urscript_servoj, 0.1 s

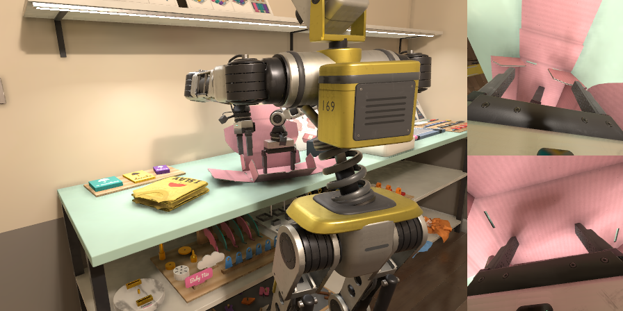R joints 84 12 -112 70 93 -67 58, 499 -53 15, 0 0 -100, 0 100 0, 109. L joints 88 14 -102 62 101 -86 -44, 510 84 97, -18 1 -98, 98 -1 -18, 110. Torso joints 439. Base. Camera -636 446 387, 94 -26 -24, -27 -96 -4
servoj([1.4723, 0.2105, -1.9526, 1.2154, 1.6164, -1.1621, 1.0119]) # right
rq_move(2) # right
servoj([1.5341, 0.2511, -1.7726, 1.0802, 1.7692, -1.4984, -0.7736]) # left
rq_move(0) # left
set_torso([0.439])
set_base([0.000, 0.000, 0.0000])

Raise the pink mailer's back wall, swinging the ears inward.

servoj([1.4538, 0.1780, -1.9724, 1.1771, 1.6045, -1.1682, 1.0206]) # right
rq_move(0) # right
servoj([1.5219, 0.2855, -1.7599, 1.1504, 1.8004, -1.5326, -0.7401]) # left
set_torso([0.438])
set_base([0.000, 0.000, 0.0001])
